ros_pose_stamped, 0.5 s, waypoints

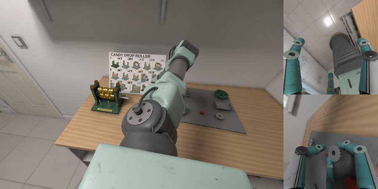R -138 -570 38, -77 41 -48, 43 -23 -87, 38, tips 0 -22 144, 27 11 145, -27 12 146. L 453 11 432, 0 0 -100, 0 -100 0, 142, tips 0 82 147, 71 -41 147, -71 -41 147. Base. Head -80 42. Camera 38 -86 583, 13 -73 -67, -98 -18 0
right_pose: {position: {x: -0.1382, y: -0.5705, z: 0.0380}, orientation: {x: -0.738, y: -0.445, z: 0.263, w: 0.434}}
right_gripper: {position: 0.0376}
right_thumb: {thumb_x: 0.0000, thumb_y: -0.0218, thumb_z: 0.1436}
right_index: {index_x: 0.0268, index_y: 0.0114, index_z: 0.1454}
right_middle: {middle_x: -0.0271, middle_y: 0.0116, middle_z: 0.1456}
left_pose: {position: {x: 0.4526, y: 0.0105, z: 0.4321}, orientation: {x: -1.000, y: 0.000, z: 0.001, w: 0.001}}
left_gripper: {position: 0.1421}
left_thumb: {thumb_x: 0.0000, thumb_y: 0.0820, thumb_z: 0.1466}
left_index: {index_x: 0.0711, index_y: -0.0410, index_z: 0.1465}
left_middle: {middle_x: -0.0711, middle_y: -0.0410, middle_z: 0.1465}
base: {forward: 0.0000, left: 0.0000, turn_left: 0.000}
head: {pan: -1.394, tilt: 0.734}

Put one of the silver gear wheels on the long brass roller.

right_pose: {position: {x: -0.1388, y: -0.5700, z: 0.1050}, orientation: {x: -0.738, y: -0.444, z: 0.263, w: 0.434}}
right_gripper: {position: 0.0229}
right_thumb: {thumb_x: 0.0000, thumb_y: -0.0208, thumb_z: 0.1432}
right_index: {index_x: 0.0151, index_y: 0.0085, index_z: 0.1415}
right_middle: {middle_x: -0.0148, middle_y: 0.0084, middle_z: 0.1416}
left_pose: {position: {x: 0.4524, y: 0.0107, z: 0.4322}, orientation: {x: -1.000, y: 0.000, z: 0.001, w: 0.001}}
base: {forward: 0.0001, left: 0.0000, turn_left: 0.000}
head: {pan: -1.392, tilt: 0.734}
